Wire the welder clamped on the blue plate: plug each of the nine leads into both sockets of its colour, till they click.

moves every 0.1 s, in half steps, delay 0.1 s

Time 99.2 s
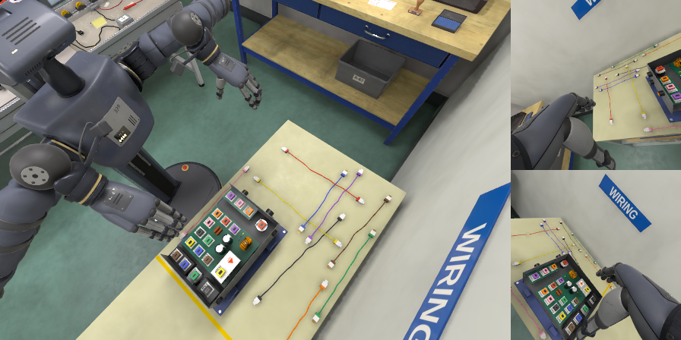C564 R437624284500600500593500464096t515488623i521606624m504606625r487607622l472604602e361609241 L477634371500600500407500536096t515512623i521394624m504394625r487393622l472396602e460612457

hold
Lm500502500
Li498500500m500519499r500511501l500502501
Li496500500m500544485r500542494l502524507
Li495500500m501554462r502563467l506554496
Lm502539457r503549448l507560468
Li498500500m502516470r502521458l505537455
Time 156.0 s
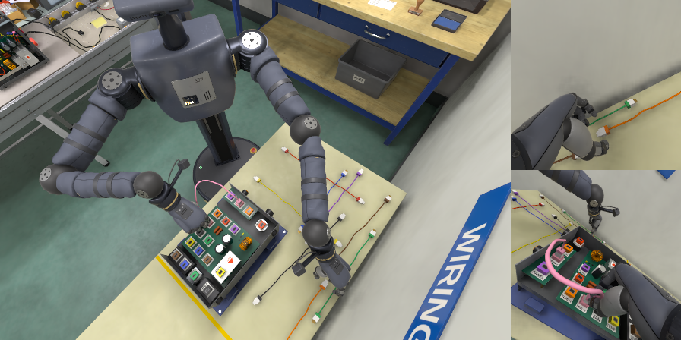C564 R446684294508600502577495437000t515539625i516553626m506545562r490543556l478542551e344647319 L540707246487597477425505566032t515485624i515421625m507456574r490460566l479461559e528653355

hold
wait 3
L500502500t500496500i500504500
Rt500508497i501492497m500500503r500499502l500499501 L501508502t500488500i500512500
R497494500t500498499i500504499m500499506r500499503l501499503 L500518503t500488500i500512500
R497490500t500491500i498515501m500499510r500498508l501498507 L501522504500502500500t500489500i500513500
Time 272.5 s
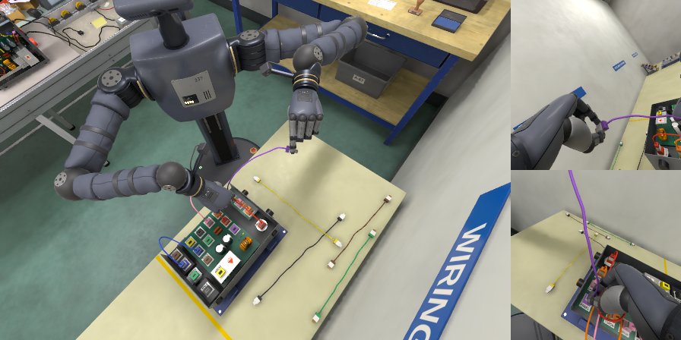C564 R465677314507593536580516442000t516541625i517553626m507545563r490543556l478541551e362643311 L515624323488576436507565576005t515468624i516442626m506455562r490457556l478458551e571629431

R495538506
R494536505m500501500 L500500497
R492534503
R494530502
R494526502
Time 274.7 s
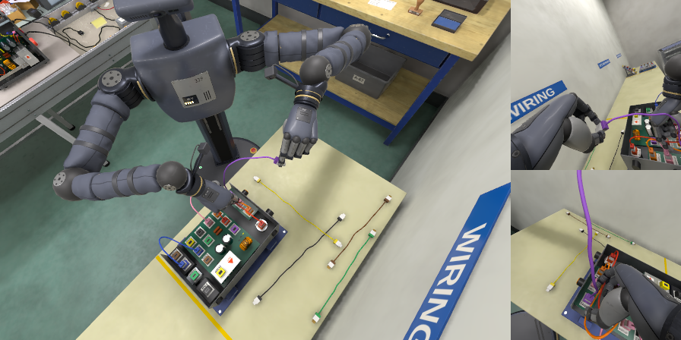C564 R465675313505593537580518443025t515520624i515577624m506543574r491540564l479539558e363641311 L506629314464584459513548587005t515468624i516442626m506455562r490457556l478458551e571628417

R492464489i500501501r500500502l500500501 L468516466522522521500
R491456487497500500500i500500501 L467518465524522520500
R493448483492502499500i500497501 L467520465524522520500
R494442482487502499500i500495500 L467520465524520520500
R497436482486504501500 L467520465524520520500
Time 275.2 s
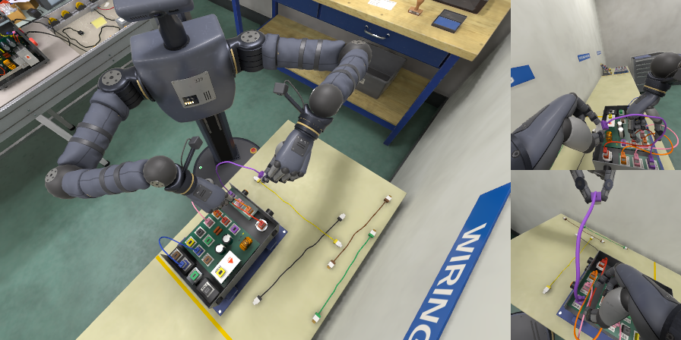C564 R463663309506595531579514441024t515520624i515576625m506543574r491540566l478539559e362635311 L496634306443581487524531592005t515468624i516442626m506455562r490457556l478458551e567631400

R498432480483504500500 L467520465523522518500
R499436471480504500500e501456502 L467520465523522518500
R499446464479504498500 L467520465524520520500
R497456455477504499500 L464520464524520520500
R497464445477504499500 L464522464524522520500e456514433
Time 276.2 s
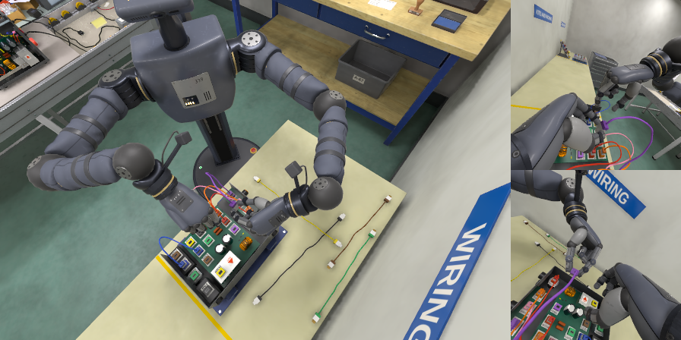C564 R461640282509599493575489434023t515520624i515574625m506543574r491540566l478539559e364622311 L477644289425547546555504584005t515468624i516442626m506455562r490457556l478458551e542641362

R499488471490502500500 L473516473518516514500
R499492486 L480512482513512511500
R499498496497500500500 L487508489507506507500e460510475
R501500502 L495504496504502502500
hold
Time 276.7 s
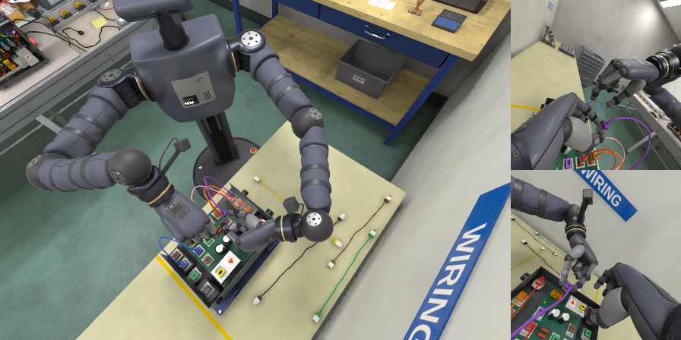C564 R461638278509599488574486435023t515520624i515574625m506543574r491540566l478539559e364621311 L472647285426535558562501578005t515468624i516442626m506455562r490457556l478458551e528643353

hold
hold
hold
R507500510499502498500t500503500i500497500
R515502521498502497500t500504500i500496500
R525506534499502496500t500504500i500496500
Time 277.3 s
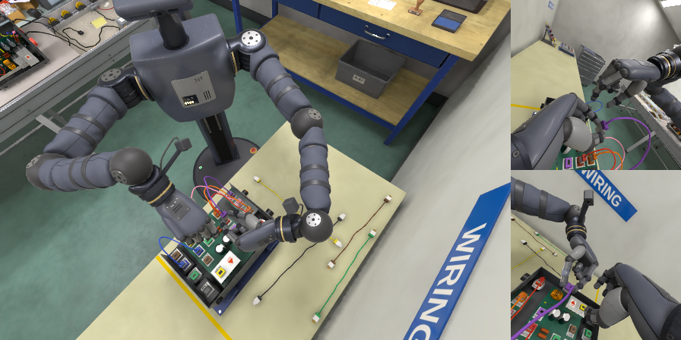C564 R462638279509599488574485434021t515522624i515572625m506543574r491540566l478539559e364622311 L472647285426535558562500578005t515468624i516442626m506455562r490457556l478458551e529643353

R532508541499502496500t500504500i500496500
R529508533499502496500t500504500i500496500
R519506523t500504500i500496500
R509504513t500504500i500496500
R504502505t500504500i500496500
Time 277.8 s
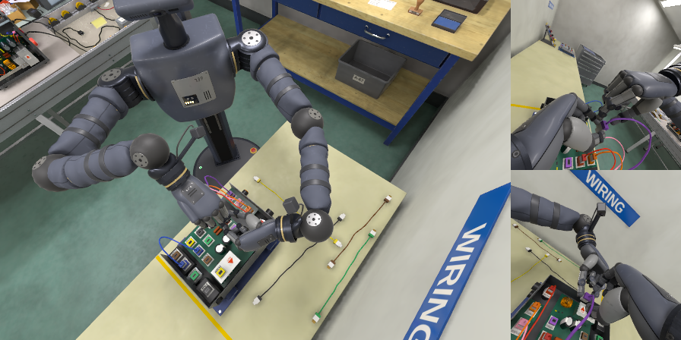C564 R469640287512598487572482433012t515528624i515567625m506543574r491540566l478539559e368622310 L472647285426535558562500578005t515468624i516442626m506455562r490457556l478458551e529643353

Rt500504500i500496500
Rt499504500i500496500
Rt500504500i501496500
Rt500504500i501495500
Rt500504500i500496500
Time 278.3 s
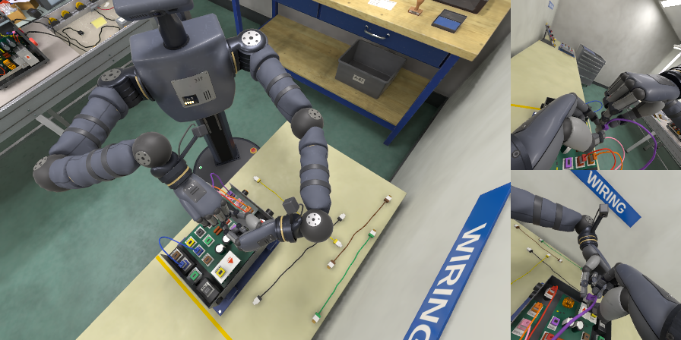C564 R469640288512598487572482433003t515534624i516560625m506543574r491540566l478539559e368622310 L472647285426535558562500578005t515468624i516442626m506455562r490457556l478458551e529643353

Rt500504500i500496500
Rt500504500i500495500
Rt500504500i501495500
Ri500500499
Rt500505498i501494498m500500499r500500499
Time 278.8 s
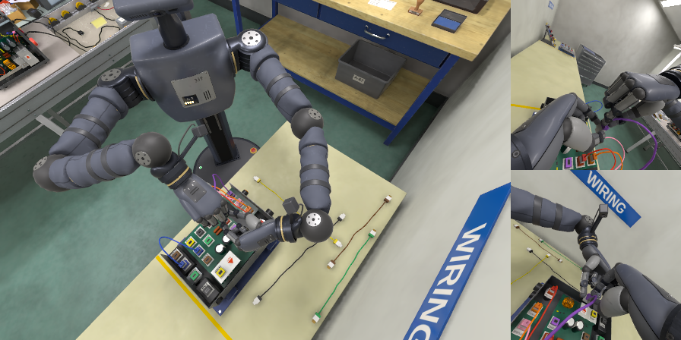C564 R469640287512598487572482433000t515538625i516555626m506543574r491540566l478539559e368622310 L472647285426535558562500579005t515468624i516442626m506455562r490457556l478458551e529643353

Rt501510497i502489497m500500497r500500497l501500498 Lt502490498i502510497
Rt501511496i502487496 Lt501496499i501505499
Rt501513496i502487496m500500497r500500497l501500497 Lt500501500i499500500
Rm500500497r499500497 Lt500502500i499498500
Rm500500497l500500498 Lt500502500i499497500
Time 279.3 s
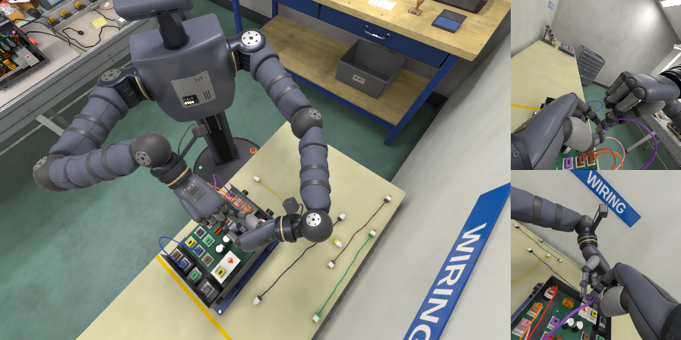C564 R469640287512598487572482433000t516538625i516553626m506544571r491540563l479539556e368622310 L472647285426535558562500578007t515470624i516441626m506455562r490457556l478458551e529643353

Rt501515495i502488495m500500497r500500497l500500498 Lt500503500i500496500
Rm500500497l500501498 Lt500509500i500489500m500500502r500501502l500501502
Rm500500497r500501497l500501498 Lt500516500i500482499m500501507r500502506l501502505
Rm500500497r500501497l500501498 Lt500512500m500501505r500501504l500501504
Rm500500497l500501498 Lm500501508r500503504
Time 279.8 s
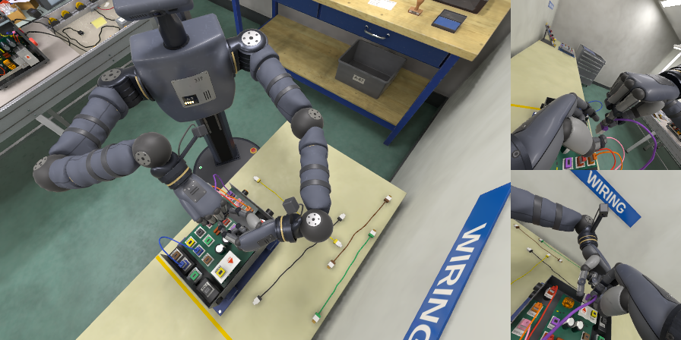C564 R469640287512598487572482433000t516539625i516554626m506544566r490541559l479540553e368622310 L472647285426535558562500579027t515482624i516426626m506456567r490458560l478460554e529643353

Rm500501498r500501498 Li499497500r500502504l500500502
Rl500501499 Lm500500505
Rm500501499r499501499
Rr499501499 L502498499r500500502l500500502
L503498498
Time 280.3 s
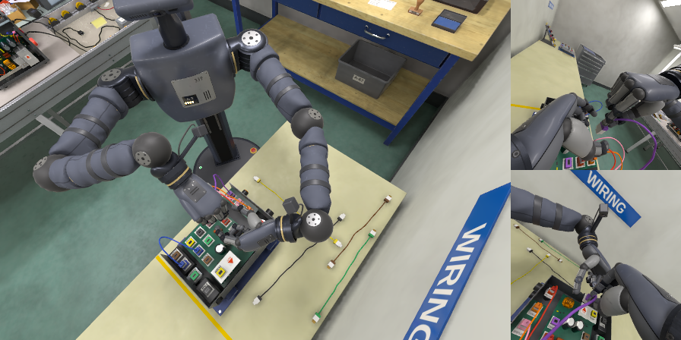C564 R469640287512598487572482433000t516539625i516554626m506545563r490542556l478542551e368622310 L472647285426535558562500579033t515486624i515420625m506456574r490460564l478460557e528643353

R497500502e497492502 L509494496
R494498505r500501500 L517490493r500499501l501501501
R492498506 L528484495498502497500
R493500507 L539480499495502496500
R496506505501500502500 L544478510493500493500
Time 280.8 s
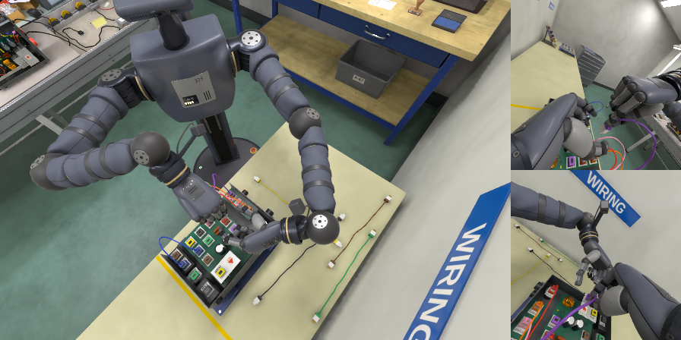C564 R468640288512598487572482433000t516539625i516554626m506545563r490543556l478542551e366621311 L477644283427537558563500578033t515486624i515420625m506456574r490460566l479461559e527639352

R498512501502500503500 L548482522491500487500
R503522498504498505500 L548490529484502482500
R506528495507498507500 L542498534481502477500
R505534494507498507500 L537504538478502474500e560490546
R504538495506500505500 L534510540477502472500e559488548
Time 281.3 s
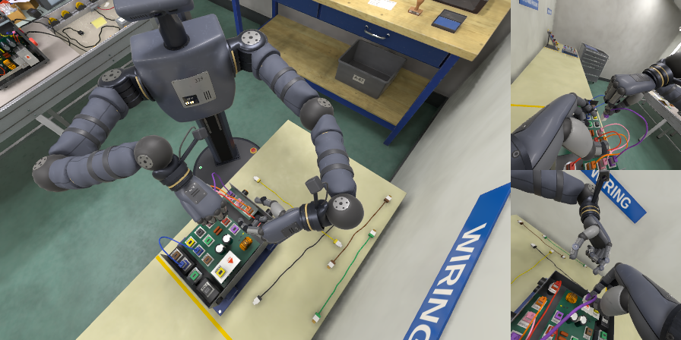C564 R468646288508599491573488433000t516539625i516554626m506545563r490543556l478542551e368623310 L489642290435555552563501577033t515486624i515420625m506456574r490460566l479461559e540636360

R502538499504500505500 L532512541477502472500e555488552
R500536500502500503500 L532512541477500472500
R500536500502498503500 L532512541476500470500
R500538500 L532514541476502470500
R502538499504500502500 L531514539476502470500
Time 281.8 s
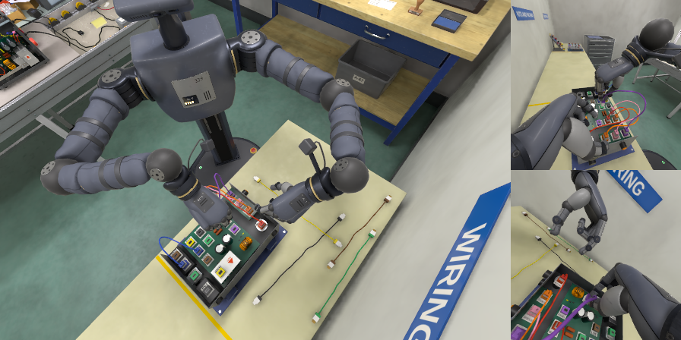C564 R468656288504600495574493434000t516539625i516554626m506545563r490543556l478542551e369628310 L499647300454581537564501577033t515486624i515420625m506456574r490460566l479461559e554634374

R500538500504500502500 L532514541477502472500
R500536500502500503500 L532514541477502472500
R500536500502500503500 L532514541475502472500
R500538500502500503500 L530516542476502470500
R500538500502500503500e502512499 L530516542477502472500
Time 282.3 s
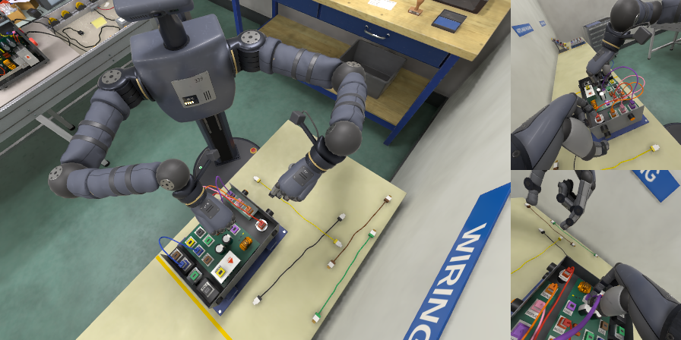C564 R468666288502600498575497433000t516539625i516554626m506545563r490543556l478542551e369633309 L509651311479596517566501576033t515486624i515420625m506456574r490460566l479461559e563633390

R500538500e502508499 L529514536480502475500
R502536499503498500500 L525512531482502478500
R499536498 L516508523487500485500
R499532498501500502500 L509504513493500490500
R500524500 L504502505
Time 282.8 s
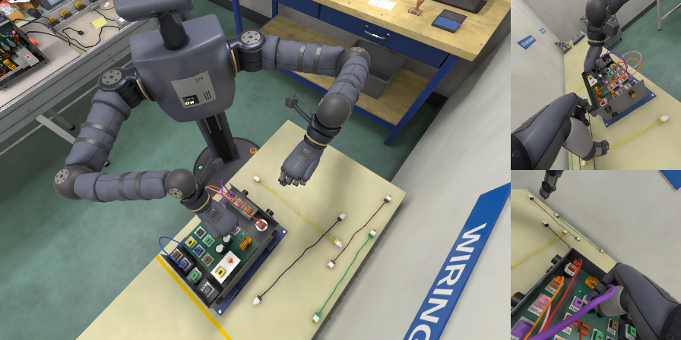C564 R468677287500600500575500434000t516539625i516554626m506545563r490543556l478542551e369637309 L516655319499600501566500575033t515486624i515420625m506456574r490460566l479461559e568633401

R500514500
R500508500
hold
hold
hold
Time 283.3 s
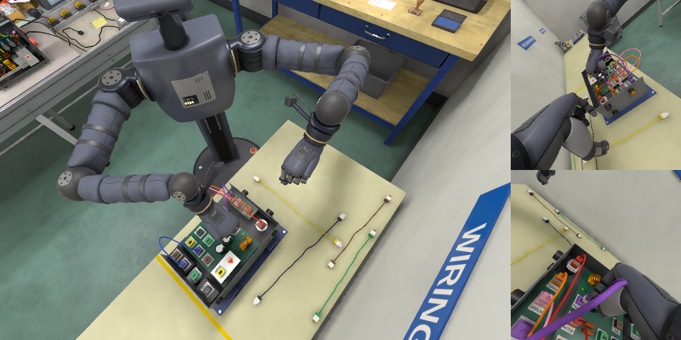C564 R469680287500600500575500434000t516539625i516554626m506545563r490543556l478542551e370638309 L516655319500600501566500575033t515486624i515420625m506456574r490460566l479461559e568633401

hold
R498500501498498497500
R498502501496496495500
R497506502495494494500
R497510502495492494500
R500512503
R500514500500498497500
